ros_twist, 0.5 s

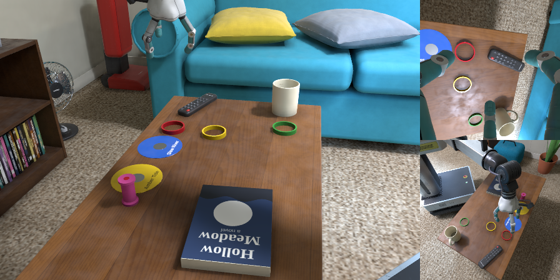R 392 -840 243, -4 -34 -94, -92 -36 17, 100, tips 0 -58 146, 50 29 147, -50 29 147. Camera 784 66 497, -43 -76 -49, -86 51 -3

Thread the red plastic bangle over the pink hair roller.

twist: {linear: {x: 0.000, y: 0.000, z: -0.103}, angular: {x: 0.03, y: 0.00, z: 0.00}}
gripper: {position: 0.100}
thumb: {thumb_x: 0.000, thumb_y: 0.000, thumb_z: 0.000}
index: {index_x: 0.000, index_y: 0.000, index_z: 0.000}
middle: {middle_x: 0.000, middle_y: 0.000, middle_z: 0.000}
